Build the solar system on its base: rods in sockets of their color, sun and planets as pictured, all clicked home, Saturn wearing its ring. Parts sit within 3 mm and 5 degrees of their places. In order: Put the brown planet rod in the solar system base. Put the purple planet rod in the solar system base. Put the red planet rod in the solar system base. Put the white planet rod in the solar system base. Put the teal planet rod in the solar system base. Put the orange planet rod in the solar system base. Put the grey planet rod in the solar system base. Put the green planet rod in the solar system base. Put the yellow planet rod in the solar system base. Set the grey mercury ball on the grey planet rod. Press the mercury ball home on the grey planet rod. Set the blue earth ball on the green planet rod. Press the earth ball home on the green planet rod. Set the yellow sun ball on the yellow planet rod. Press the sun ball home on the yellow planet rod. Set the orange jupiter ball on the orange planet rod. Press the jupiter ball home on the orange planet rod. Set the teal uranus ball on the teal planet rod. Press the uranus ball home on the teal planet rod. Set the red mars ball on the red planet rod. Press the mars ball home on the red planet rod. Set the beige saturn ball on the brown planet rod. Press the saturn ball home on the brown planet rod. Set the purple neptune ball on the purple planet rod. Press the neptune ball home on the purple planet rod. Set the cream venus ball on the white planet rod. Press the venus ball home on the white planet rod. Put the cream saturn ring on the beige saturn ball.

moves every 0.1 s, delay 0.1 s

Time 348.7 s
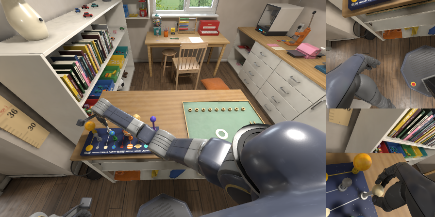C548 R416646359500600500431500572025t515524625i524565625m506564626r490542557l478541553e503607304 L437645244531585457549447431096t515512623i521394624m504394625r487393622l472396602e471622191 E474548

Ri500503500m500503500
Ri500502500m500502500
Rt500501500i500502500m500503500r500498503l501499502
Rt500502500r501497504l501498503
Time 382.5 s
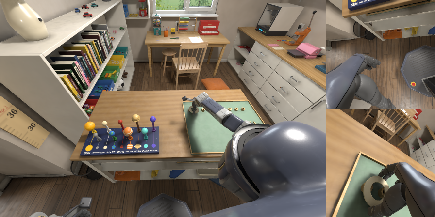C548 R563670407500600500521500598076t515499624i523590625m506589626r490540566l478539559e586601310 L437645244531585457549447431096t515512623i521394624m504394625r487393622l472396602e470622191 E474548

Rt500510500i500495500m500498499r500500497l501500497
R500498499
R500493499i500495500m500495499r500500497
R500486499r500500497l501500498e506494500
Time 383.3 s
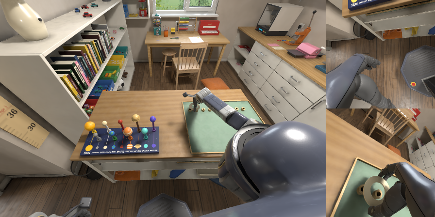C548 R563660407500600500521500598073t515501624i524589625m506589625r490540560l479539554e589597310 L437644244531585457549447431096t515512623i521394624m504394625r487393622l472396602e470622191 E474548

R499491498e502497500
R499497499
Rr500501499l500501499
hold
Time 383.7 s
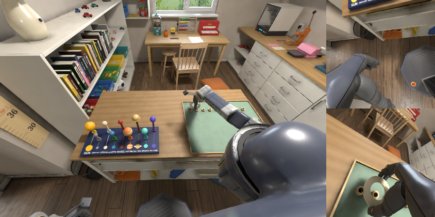C548 R563658407500600500521500598073t515501624i524589625m506589625r490541558l478541552e590597310 L437645244531585457549447431096t515512623i521394624m504394625r487393622l472396602e470622191 E474548

R499498498
R493496495501499500500
R486493492500497500500
R474489487500494500500
R463484482500492501500e502500499
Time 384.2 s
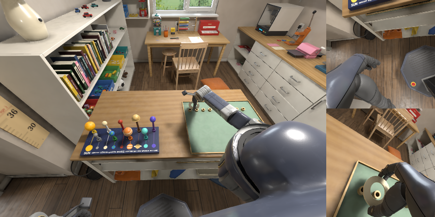C548 R558656405500600500518500598073t515501624i524589625m506589625r490542558l478541552e590597309 L437645244531585457549447431096t515512623i521394624m504394625r487393622l472396602e470622191 E474548

R459482478499491501500e501498501
R458481478499491500500e499498503
R457482478500491500500e496498506
R457482479500491501500e495498507
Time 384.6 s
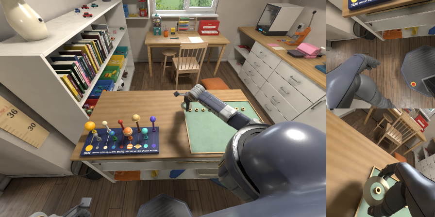C548 R540648396500600500504500600073t515501624i524589625m506589625r490542558l478541552e590597310 L437645244531585457549447431096t515512623i521394624m504394625r487393622l472396602e470623191 E474548

R457482479499491501500e493497509
R457482479499491501500e491496512
R457481479500490501500e490495513
R458481478500490500500e488495514
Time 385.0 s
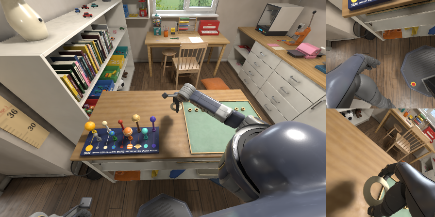C548 R520641387499600499490501600073t515501624i524589625m506589625r490542558l478541552e586595314 L437645244531585457549447431096t515512623i521394624m504394625r487393622l472396602e470623191 E474548

R458482478499491500500e485495516
R457482479499491501500e483494517
R457482479500491501500e481492518
R458482479500491500500
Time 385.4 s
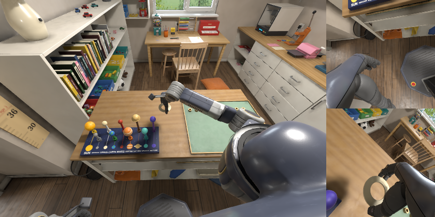C548 R501633378498600498476501597073t515501624i524589625m506589625r490542558l478541552e579592322 L437645244531585457549447431096t515512623i521394624m504394625r487393622l472396602e470622191 E474548

R458482479500491500500
R457482478499490501500
R458482478499490501500e473489517
R458483479500491501500e471487516
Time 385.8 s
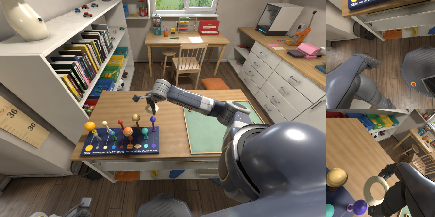C548 R482625369498600497462502592073t515501624i524589625m506589625r490542558l478541552e567588330 L437645244531585457549447431096t515512623i521394624m504394625r487393622l472396602e471623191 E474548

R459486480500491501500e470490513
R463492480500492501500e471494509
R477503487500495501500
R491511495
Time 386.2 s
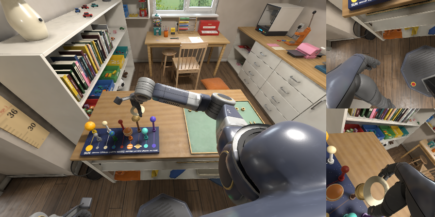C548 R465620361498600497450501587073t515501624i524589625m506589625r490542558l478541552e556586334 L437645244531585457549447431096t515512623i521394624m504394625r487393622l472396602e471622191 E474548

R498509499
R501503499500500500500
hold
hold
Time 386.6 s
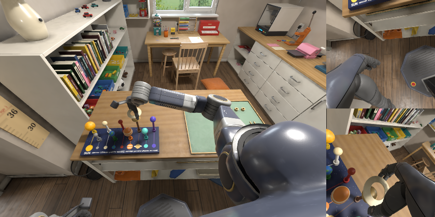C548 R464624360498600497450502586073t515501624i524589625m506589625r490542558l478541552e556587333 L437645244531585457549447431096t515512623i521394624m504394625r487393622l472396602e471622191 E474548

R500499499
hold
R501503499501500500500
R501509499502500500500
R500514499502500500500
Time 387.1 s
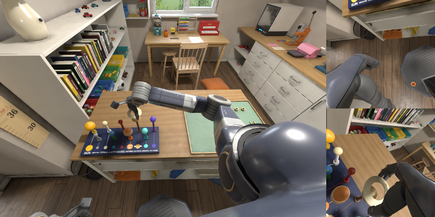C548 R464625360498600498450501586073t515501624i524589625m506589625r490542558l478541552e556588333 L437645244531585457549447431096t515512623i521394624m504394625r487393622l472396602e471622191 E474548

R500517499
R501517498501500500500
R500512499e501504498
R500509499e500501500
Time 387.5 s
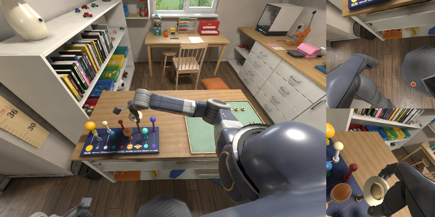C548 R464632360498600499450499586073t515501624i524589625m506589625r490542558l478541552e557592331 L437645244531585457549447431096t515512623i521394624m504394625r487393622l472396602e471622191 E474548

R500507499
R501505499
R501502499
hold
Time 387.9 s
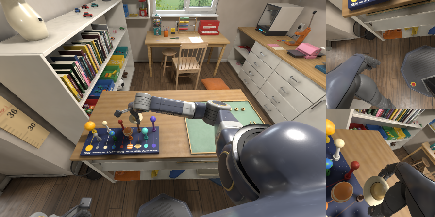C548 R464635360498600500450499586073t516501624i524589625m506588625r490542558l478541552e557592331 L437645244531585457549447431096t515512623i521394624m504394625r487393622l472396602e471622191 E474548

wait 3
R501501499
hold
hold
Rt500506500i499497500m501498500
Rt500502500i500499500m500499500
Rt500499500i500501500m500501500
Rt500498500i500502500m500502500
Rt500497500i500503500m500503500
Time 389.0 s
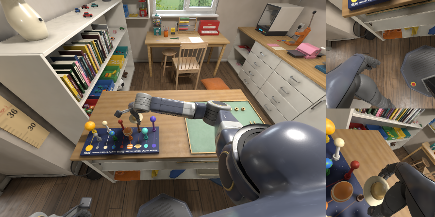C548 R464635360498600499450499586075t516499624i524590625m506589625r490542558l478541552e557593331 L437645244531585457549447431096t515512623i521394624m504394625r487393622l472396602e471623191 E474548

Rt500496500i500504500m500505500
Rt500495500i500509500m500509500r500500502l500499503
Rt500497500i500507500m500507500l500499504
Rr500499506l500499503
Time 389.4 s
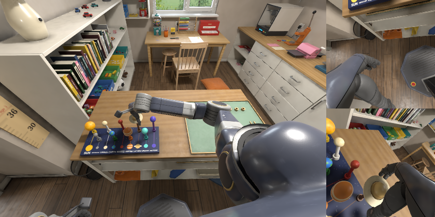C548 R464635360498600499450499586088t515494624i524597625m506597625r490542559l478540554e557593331 L437645244531585457549447431096t515512623i521394624m504394625r487393622l472396602e471623191 E474548

hold
R500498499r500499505l500500502
R501492499
R503485497
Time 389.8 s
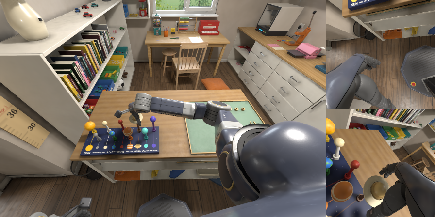C548 R464635360498600499450499586091t515494624i524599625m506599625r491540565l478540557e557592331 L437645244531585457549447431096t515512623i521394624m504394625r487393622l472396602e471622191 E474548

R512477490l501499502
R522472482500500499500l501499502
R529473476e522492498
R533475473500500499500e526492496
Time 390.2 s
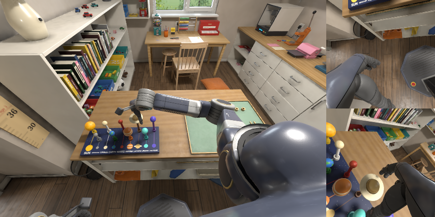C548 R471625355498600500450499586090t515494624i524599625m506599625r491540566l479539559e564589330 L437645244531585457549447431096t515512623i521394624m504394625r487393622l472396602e471622191 E474548

R534477472e526495493
R533478472500500499500e524495492
R532478473e522495492
R530479475500500499500e520494493
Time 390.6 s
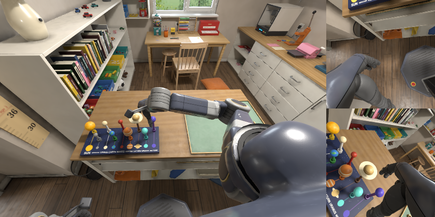C548 R485614343499600500450499587090t515494624i524599625m506599625r490540566l479539559e575587327 L437645244531585457549447431096t515512623i521394624m504394625r487393622l472396602e471622191 E474548

R523484481
R514490487
R507496493
R502499498500500499500
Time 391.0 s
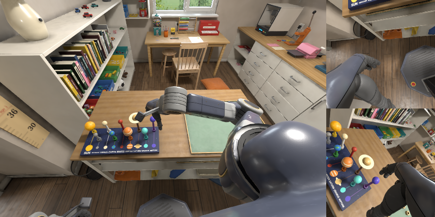C548 R494609336499600500450499587090t515494624i524599625m506599625r490540566l479539559e580586325 L437645244531585457549447431096t515512623i521394624m504394625r487393622l472396602e470623191 E474548

hold
hold
hold
hold
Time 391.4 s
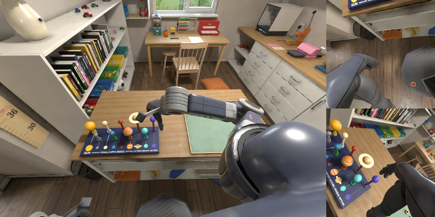C548 R494609336500600500450500587090t515494624i524599625m506599625r490540566l479539559e580586325 L437645244531585457549447431096t515512623i521394624m504394625r487393622l472396602e470623191 E474548

hold
R500499499
hold
hold
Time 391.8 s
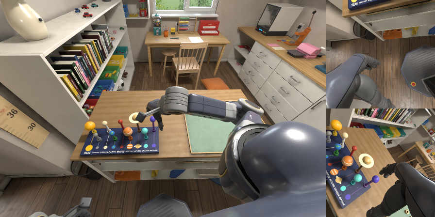C548 R494608336500600500450500587090t515494624i524599625m506599625r490540566l479539559e580586325 L437645244531585457549447431096t515512623i521394624m504394625r487393622l472396602e470623191 E474548

hold
hold
hold
hold
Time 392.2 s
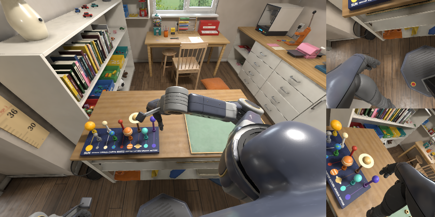C548 R494608336500600500450500587090t515494624i524599625m506599625r490540566l479539559e580586325 L437645244531585457549447431096t515512623i521394624m504394625r487393622l472396602e470623191 E474548

done
